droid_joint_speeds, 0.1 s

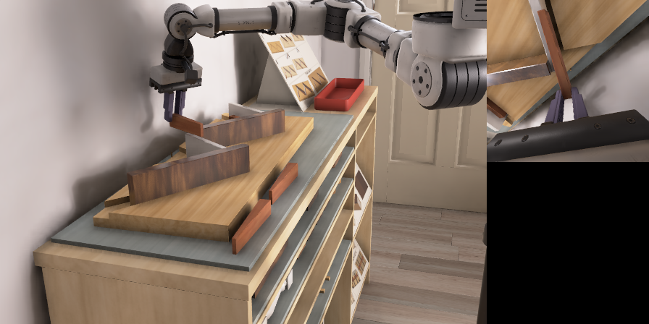R joints 54 101 -89 89 -93 85 -113, 841 -119 129, 22 -13 -97, 52 85 0, 16. Torso joints 612. Base. Camera 227 1092 477, 33 -89 -33, -94 -33 -3

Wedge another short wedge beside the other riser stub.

[-0.01, -0.19, -0.19, 0.04, -0.19, -0.19, 0.06, 1.00, 0.001, 0.000, 0.000, 0.00]
